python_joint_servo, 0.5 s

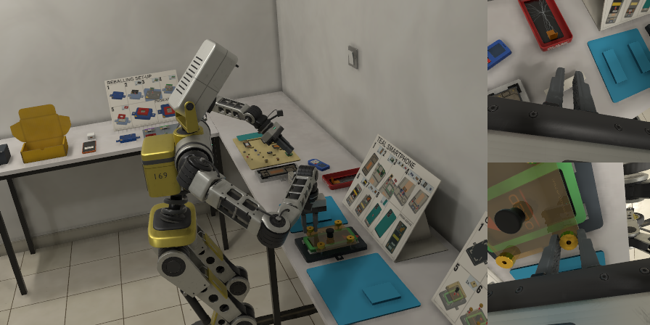R joints 56 38 -65 107 -114 99 151, 411 -149 833, 0 0 -100, -100 -1 0, 26. L joints 17 91 -26 132 -111 39 22, 425 277 948, 63 -33 -70, -47 -88 0, 14. Torso joints 378. Base. Camera 120 -1704 1835, 5 91 -42, 99 -10 -10
right.servo_j([0.978, 0.664, -1.138, 1.874, -1.997, 1.735, 2.630])
right.gripper.move(0.026)
left.servo_j([0.292, 1.595, -0.454, 2.297, -1.929, 0.676, 0.378])
left.gripper.move(0.014)
torso.move(0.378)
base.move(0.000, 0.000, 0.000)

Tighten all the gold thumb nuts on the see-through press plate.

right.servo_j([1.063, 0.688, -1.246, 1.872, -1.942, 1.669, 1.657])
right.gripper.move(0.016)
